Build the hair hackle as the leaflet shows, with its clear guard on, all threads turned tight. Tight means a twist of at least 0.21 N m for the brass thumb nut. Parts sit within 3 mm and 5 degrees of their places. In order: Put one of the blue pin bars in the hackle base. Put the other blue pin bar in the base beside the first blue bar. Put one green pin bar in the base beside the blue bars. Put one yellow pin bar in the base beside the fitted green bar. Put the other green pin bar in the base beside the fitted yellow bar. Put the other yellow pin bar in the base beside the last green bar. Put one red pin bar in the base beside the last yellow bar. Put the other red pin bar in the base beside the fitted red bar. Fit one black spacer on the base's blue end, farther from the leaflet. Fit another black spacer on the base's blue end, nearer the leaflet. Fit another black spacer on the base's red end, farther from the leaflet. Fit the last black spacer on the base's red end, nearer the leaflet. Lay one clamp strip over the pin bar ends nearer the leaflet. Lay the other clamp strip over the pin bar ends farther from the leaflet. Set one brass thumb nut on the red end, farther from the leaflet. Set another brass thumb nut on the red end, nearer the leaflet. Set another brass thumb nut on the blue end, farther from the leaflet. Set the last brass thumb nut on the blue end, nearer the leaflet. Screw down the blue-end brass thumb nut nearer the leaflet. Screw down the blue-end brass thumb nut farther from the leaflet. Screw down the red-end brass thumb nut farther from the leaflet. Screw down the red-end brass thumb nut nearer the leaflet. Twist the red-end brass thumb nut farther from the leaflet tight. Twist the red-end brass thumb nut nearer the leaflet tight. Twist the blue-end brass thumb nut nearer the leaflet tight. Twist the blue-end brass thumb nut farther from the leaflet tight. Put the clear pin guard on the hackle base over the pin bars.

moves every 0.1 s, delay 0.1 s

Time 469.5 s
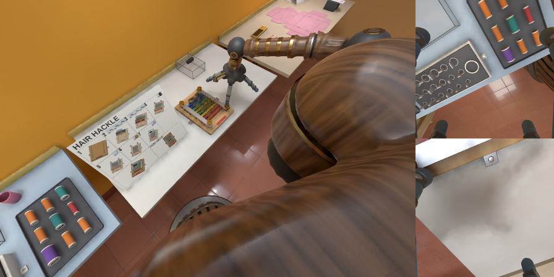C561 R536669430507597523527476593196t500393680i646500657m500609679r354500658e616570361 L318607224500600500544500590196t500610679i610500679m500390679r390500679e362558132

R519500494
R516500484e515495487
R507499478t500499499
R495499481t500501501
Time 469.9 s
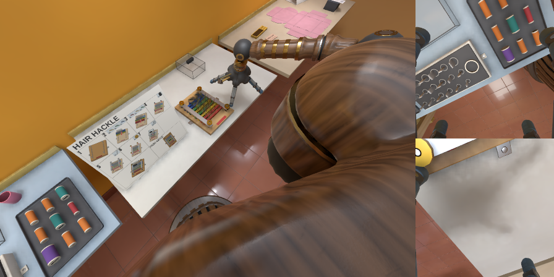C561 R542668426507597524527475593196t500388678i646500657m500609679r354500658e621569357 L318607224500600500544500590196t500610679i610500679m500390679r390500679e362558131

R486500487t500502501
R483500493
R482500498
R482499504t500503501
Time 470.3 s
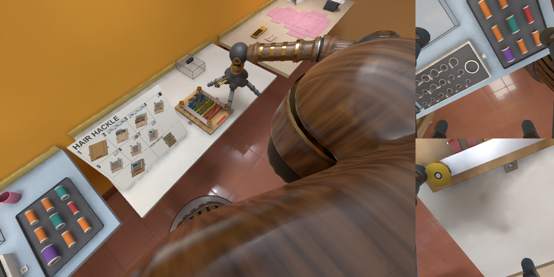C561 R536669421507597523525476594196t500387678i646500657m500609679r354500658e620570357 L318607224500600500544500590196t500610679i610500679m500390679r390500679e361558132

R486499509
R491499514t500507502e490500509
R498499516t500508503e492498507
R505499517t500509503e495500504
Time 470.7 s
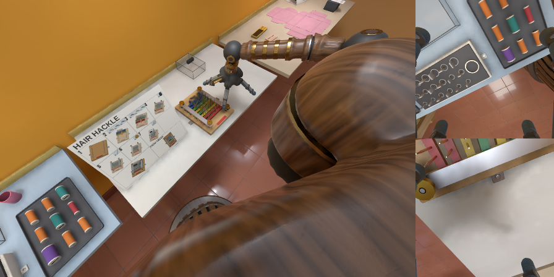C561 R531669425507597523526476594196t500385677i646500657m500609679r354500658e616571362 L318607224500600500544500590196t500610679i610500679m500390679r390500679e362559132

R512499515t500510504e500500500
R516499510t500510504e504498497
R516499505t500506502e505498496
Re504499497
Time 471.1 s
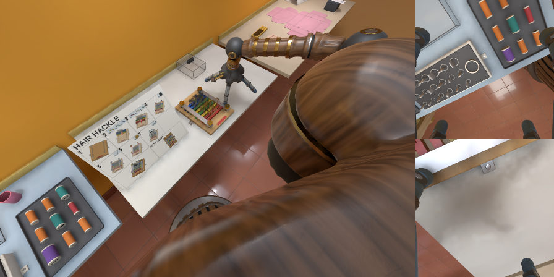C561 R534669430506597523529476593194t500395681i646500657m500609679r354500658e615571362 L319607224500600500544500590196t500610679i610500679m500390679r390500679e362559131

Rt500498499
Rt500495498
R500499500t500494498
hold
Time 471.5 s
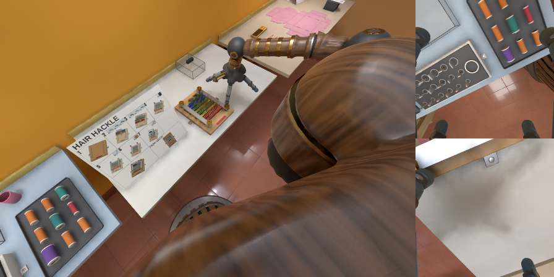C561 R536668430507597523527476593195t500395680i646500657m500609679r354500658e616570361 L318607224500600500544500590196t500610679i610500679m500390679r390500679e362558132

R502500499t500494498
R509500499t500494498
R518499498t500494498
R519499489t500494498e514495488
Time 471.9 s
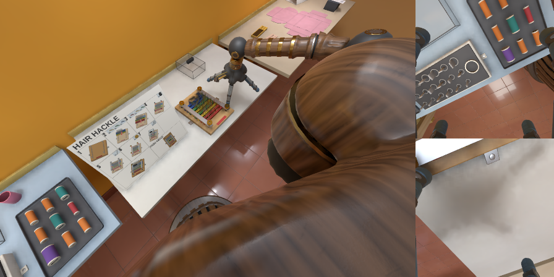C561 R538669430507597523527476593196t500391679i646500657m500609679r354500658e617570360 L318607224500600500544500590196t500610679i610500679m500390679r390500679e362558131

R513499480t500498499
R501500479t500501500
R489500483
R484500490t500502501
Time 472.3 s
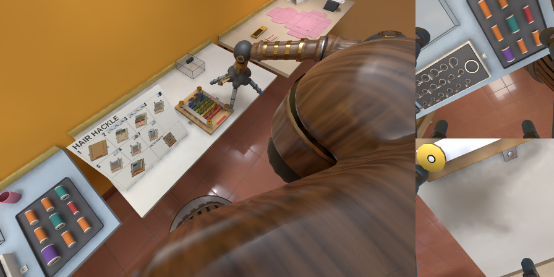C561 R541668423506597524527476593196t500389678i646500657m500609679r354500658e622569356 L318607224500600500544500590196t500610679i610500679m500390679r390500679e361558132

R482500495
R482500501e487500512
R483499506t500503501
R489499512t500505502
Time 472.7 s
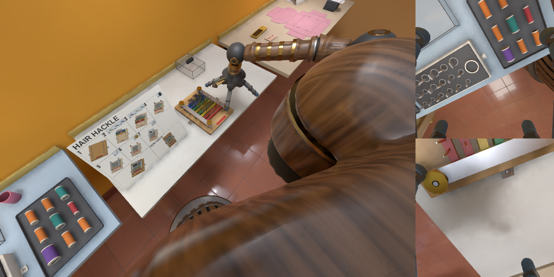C561 R534669421507597523525476594196t500385677i646500657m500609679r354500658e618570359 L318607224500600500544500590196t500610679i610500679m500390679r390500679e361559132

R494499516t500508503
R502499517t500509503
R508499516t500510504
R514499513t500512504
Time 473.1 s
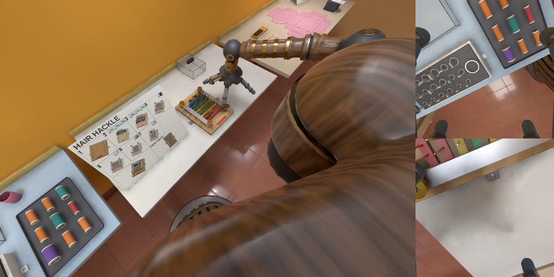C561 R531669427506597522527477593196t500385677i646500657m500609679r354500658e615571362 L318608224500600500544500590196t500610679i610500679m500390679r390500679e362559132

R517499508t500512504
R515500505t500512504
R511500502
hold
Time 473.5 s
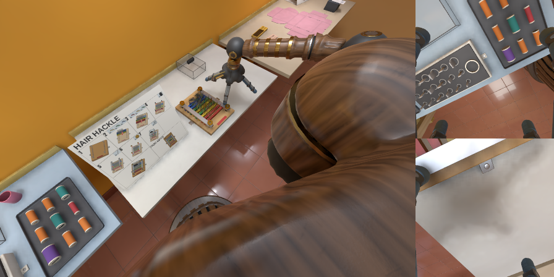C561 R534669430506597523531477592196t500390679i646500657m500609679r354500658e616572361 L319608224500600500544500590196t500610679i610500679m500390679r390500679e362559131

hold
hold
hold
R505500501
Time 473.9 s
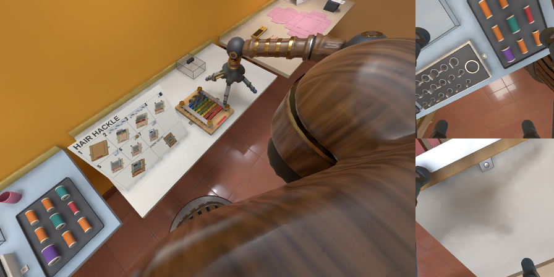C561 R534668430506597523532477592196t500391679i646500657m500609679r354500658e617572361 L319608224500600500544500590196t500610679i610500679m500390679r390500679e363559131

R501500502e495494505
R498500502t500505502
R494498501t500495499
R496492500t500493498
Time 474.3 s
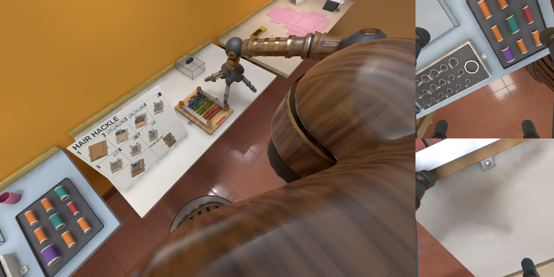C561 R533669430507597523528476593193t500397681i646500657m500609679r354500658e614571362 L318607224500600500544500590196t500610679i610500679m500390679r390500679e362559131

R498484498
R498475490501501500500
R497471480501504500500t500499499e505482497
R493476466501507500500e503485498
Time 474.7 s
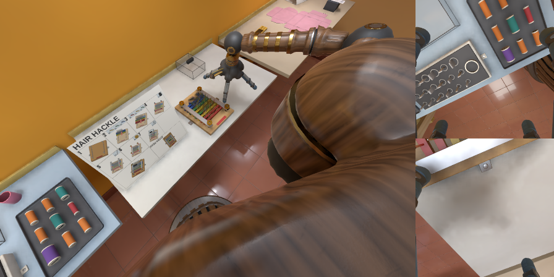C561 R531660428507597524529475592196t500391679i646500657m500609679r354500658e615567362 L318607224500600500544500590196t500610679i610500679m500390679r390500679e362559131

R489486455502509499500e500492500
R485495450502510499500e495499504
R482499449502511499500
R479501450501511498500
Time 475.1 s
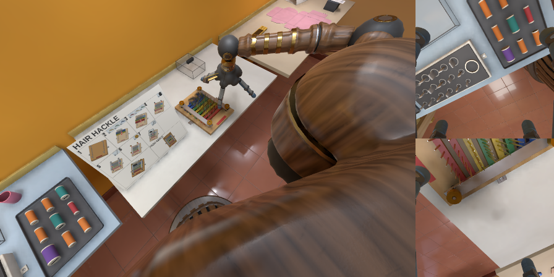C561 R526654408511596526541471587196t500390679i646500657m500609679r354500658e616562362 L318607224500600500544500590196t500610679i610500679m500390679r390500679e362558132

R476501453501511498500
R477505459501509499500e472512519
R480508467501507499500
R488510479500505499500
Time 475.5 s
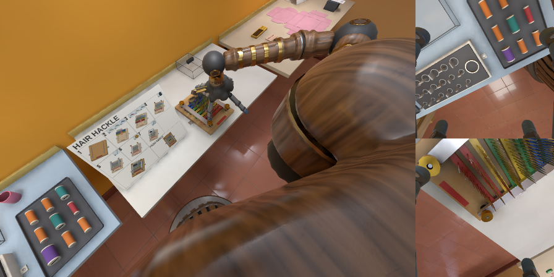C561 R516656389517595527553468578196t500390679i646500657m500609679r354500658e608568368 L318607224500600500544500590196t500610679i610500679m500390679r390500679e362559132

R495511489
R499507497
hold
hold
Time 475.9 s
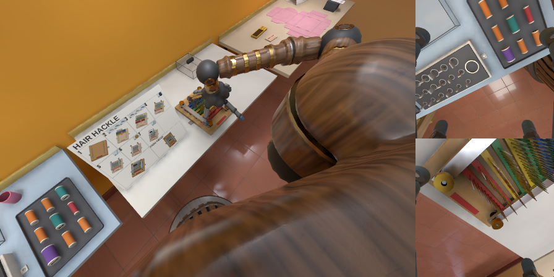C561 R513660385519595526555467577196t500390679i646500657m500609679r354500658e602572371 L318607224500600500544500590196t500610679i610500679m500390679r390500679e362558132

R501499499
R501501499
R501506500
R502511500
R502513501
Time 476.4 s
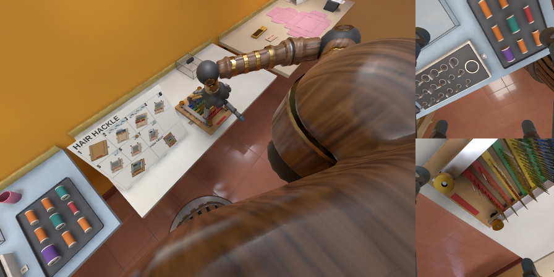C561 R513661385519595526555468577196t500390679i646500657m500609679r354500658e602573371 L318607224500600500544500590196t500610679i610500679m500390679r390500679e362559132

R503512503e499504500
R501507510e496499502
R499502517
R501500518
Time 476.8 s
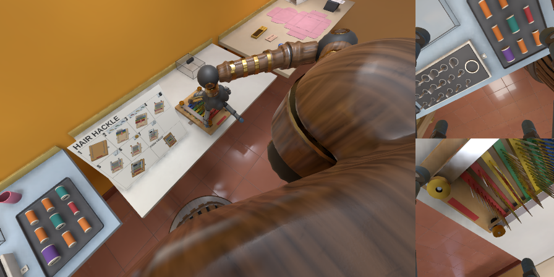C561 R514666387519595526555468577196t500390678i646500657m500609679r354500658e602575371 L318607224500600500544500590196t500610679i610500679m500390679r390500679e362559132

R505500517
R510499514t500506503
R514499511t500509504
R517500507t500512505
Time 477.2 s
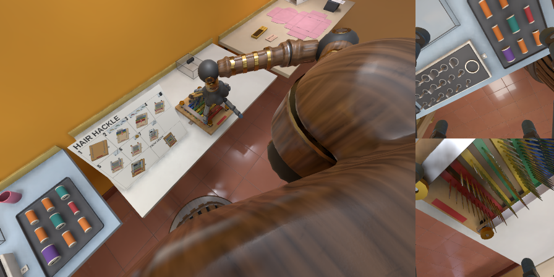C561 R514666394518595525556469577196t500382676i646500657m500609679r354500658e603575371 L319607224500600500544500590196t500610679i610500679m500390679r390500679e362559132

R519500502t500514505e510493494
R514500498t500509503
R507500497
Rt500497499
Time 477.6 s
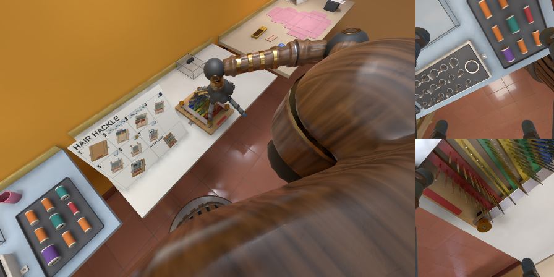C561 R520666396519595526557468576194t500395681i646500657m500609679r354500658e607573368 L319607224500600500544500590196t500610679i610500679m500390679r390500679e362559131

Rt500494498
hold
Rt500495498
R506500497t500495498
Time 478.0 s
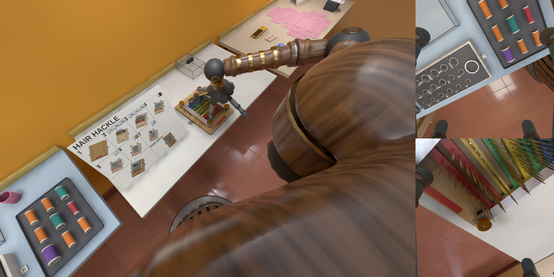C561 R520666396519595526555468577196t500394680i646500657m500609679r354500658e607573368 L318607224500600500544500590196t500610679i610500679m500390679r390500679e362559132

R514500494t500494498
R516500487
R510499479
R498499479t500501500e499502501
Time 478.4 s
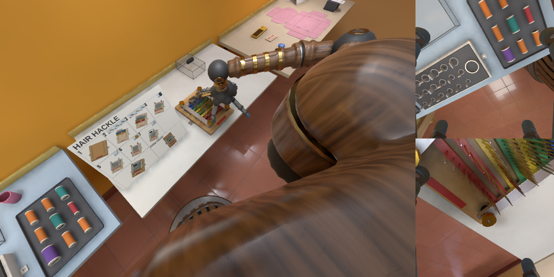C561 R524666393519595526555468577196t500389678i646500657m500609679r354500658e611572365 L318607224500600500544500590196t500610679i610500679m500390679r390500679e362559131

R487500486e488504509
R482500493e481505513
R482500499e481504513
R484499505
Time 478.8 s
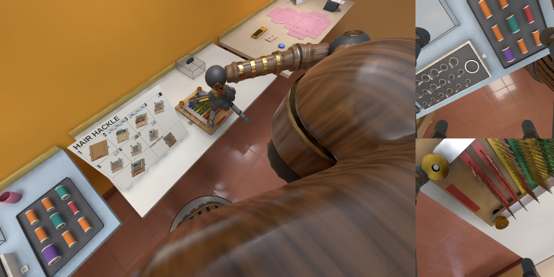C561 R520666387519595526555468577196t500390679i646500657m500609679r354500658e608574367 L318608224500600500544500590196t500610679i610500679m500390679r390500679e362559132

R487499511501502501500t500502501
R492499514t500505502
R498499517
R505499517t500508504
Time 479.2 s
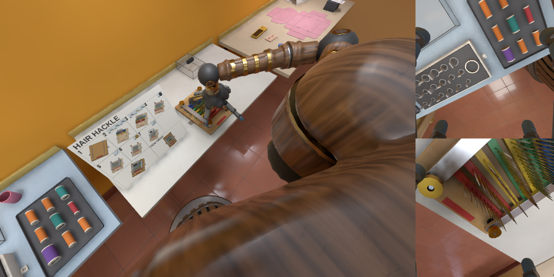C561 R514666390519595526555468577196t500385677i646500657m500609679r354500658e602575371 L318607224500600500544500590196t500610679i610500679m500390679r390500679e362559132

R511500515t500510504
R516500510t500512505e509493495
R520500505t500513505
R522500498t500508503
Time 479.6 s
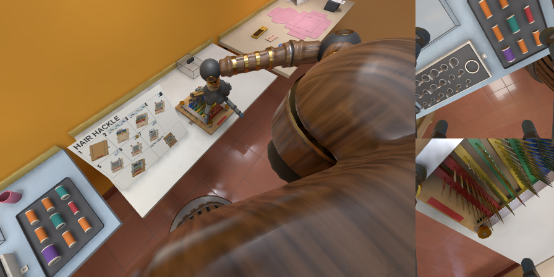C561 R516666396518595526558468575196t500389679i646500657m500609679r354500658e605574369 L319608224500600500544500590196t500610679i610500679m500390679r390500679e363559131

R523500494t500503501
R518499489t500497499
R509500480t500494498
R498500479t500494498e497501502
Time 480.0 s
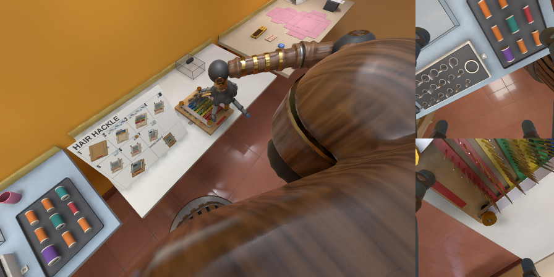C561 R524666393518595526556468576194t500396681i646500657m500609679r354500658e611573365 L318607224500600500544500590196t500610679i610500679m500390679r390500679e362559132

R487500486t500496498e486503510
R482500493e482505513
R482500499t500499499
R483499506
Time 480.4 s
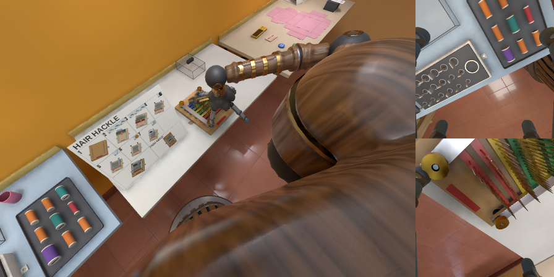C561 R520666387519595526555468577196t500391679i646500657m500609679r354500658e608574367 L318607224500600500544500590196t500610679i610500679m500390679r390500679e362559132

R486499511
R492499514
R499499517t500506502
R505499517t500508503
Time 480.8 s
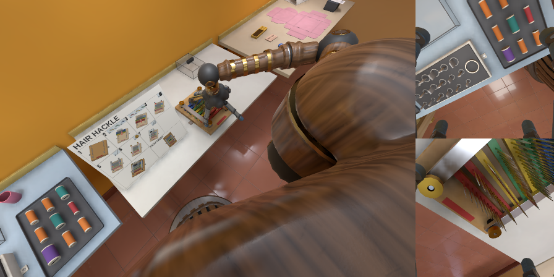C561 R514666390519595526555468577196t500385677i646500657m500609679r354500658e602576371 L318607224500600500544500590196t500610679i610500679m500390679r390500679e362558132

R511499515t500510504e506495497
R516500510t500512505e509493495
R519500504t500513505
R522500498
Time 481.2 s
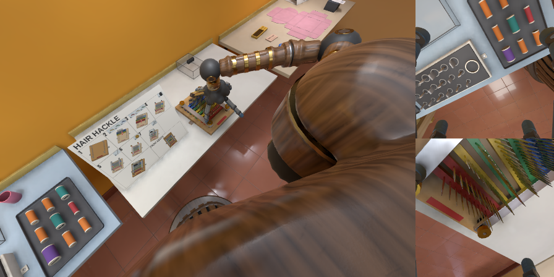C561 R516666396518595526557468575196t500389678i646500657m500609679r354500658e605574369 L319608224500600500544500590196t500610679i610500679m500390679r390500679e363559131

R524500494
R518500489t500497499
R509500481t500495498
R497500479t500495498e496500503
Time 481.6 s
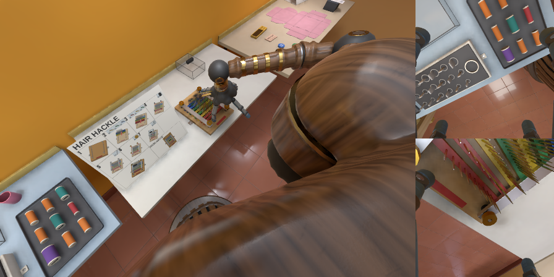C561 R524666393518595526556468576194t500396681i646500657m500609679r354500658e611573365 L318607224500600500544500590196t500610679i610500679m500390679r390500679e362559132

R487500485t500497499
R483500493
R482500499t500498500
R483499506t500498499
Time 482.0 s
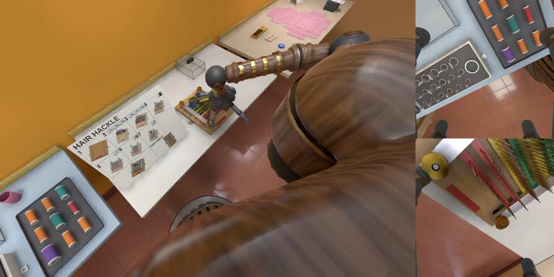C561 R520666387519595526555468577196t500392679i646500657m500609679r354500658e608575367 L318607224500600500544500590196t500610679i610500679m500390679r390500679e362559132

R486499511
R491499515t500504501
R498499517t500506502
R505499516t500508503e501495500
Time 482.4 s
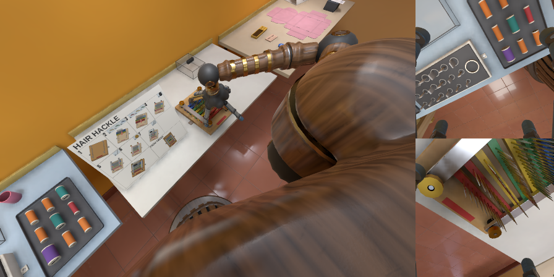C561 R514666390519595526555468577196t500385676i646500657m500609679r354500658e602576371 L318607224500600500544500590196t500610679i610500679m500390679r390500679e362559132

R512499514t500509504
R516500510t500511505
R519500505t500513505
R522500498t500509503
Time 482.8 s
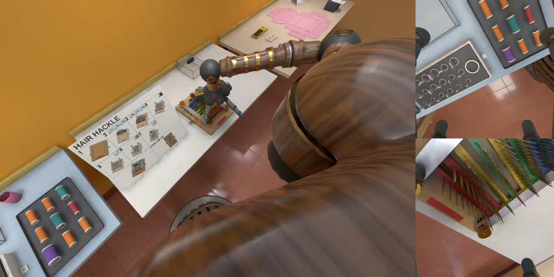C561 R516666396518595526558468575196t500388678i646500657m500609679r354500658e605575369 L319608224500600500544500590196t500610679i610500679m500390679r390500679e363559131

R524500494t500503501
R518500489t500497499e514494491
R509500481t500495498e505497496
R498500479t500495498
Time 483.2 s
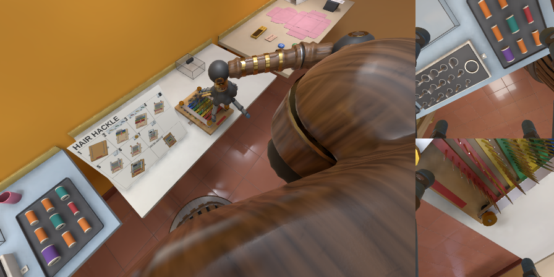C561 R524667393518595526556468576194t500395681i646500657m500609679r354500658e611573365 L318607224500600500544500590196t500610679i610500679m500390679r390500679e362559132

R487500485
R482500493
R482499499
R484499506
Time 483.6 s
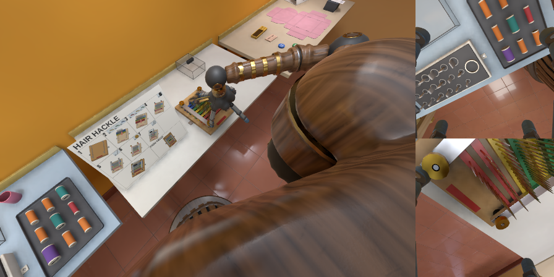C561 R520667387519595526555468577196t500391679i646500657m500609679r354500658e608575367 L318608224500600500544500590196t500610679i610500679m500390679r390500679e362559132

R486500511e485500510
R491499515
R498499517t500506502
R505500516t500508503
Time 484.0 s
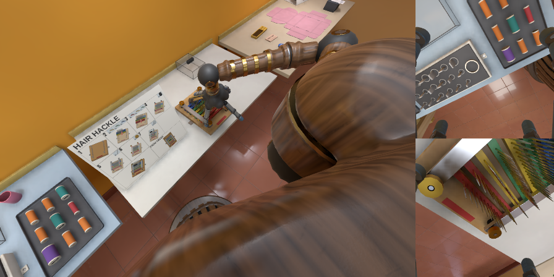C561 R514666390519595526555468577196t500385677i646500657m500609679r354500658e602576371 L318608224500600500544500590196t500610679i610500679m500390679r390500679e362559132

R512499515t500510504
R516499510t500511504
R519500504t500512505
R516500500
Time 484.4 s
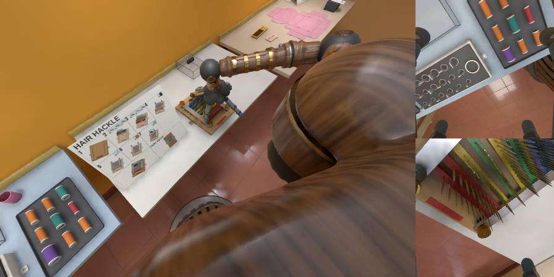C561 R516666396518595526557468575196t500390679i646500657m500609679r354500658e605575369 L319608224500600500544500590196t500610679i610500679m500390679r390500679e363559131

R510501498t500502501
Rt500497499
Rt500495498
hold
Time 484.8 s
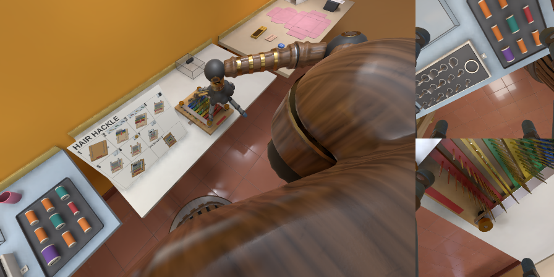C561 R520667396519595526556468576195t500395681i646500657m500609679r354500658e607575367 L318607224500600500544500590196t500610679i610500679m500390679r390500679e362559132

Rt500495498
R502499499t500495498
R510499496t500494498e506496496
R517499491t500494498e514493491
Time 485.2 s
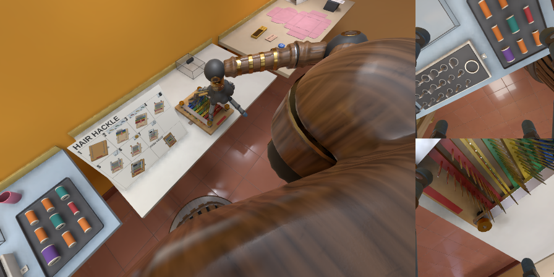C561 R520666396519595526556468576196t500393680i646500657m500609679r354500658e608575367 L318607224500600500544500590196t500610679i610500679m500390679r390500679e362559132

R514500483t500495498
R504500478t500498499
R492500482t500502500
R484500489
